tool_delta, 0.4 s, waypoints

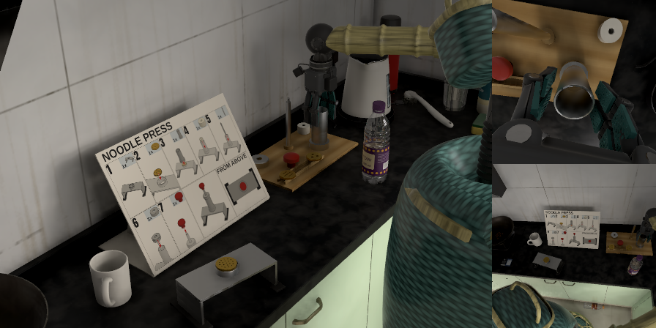R 188 858 1855, 0 100 0, 74 0 68, 60. Base. Camera 1770, -1 48 88, 100 3 0

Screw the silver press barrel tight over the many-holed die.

R500501500500501500445 B500500500
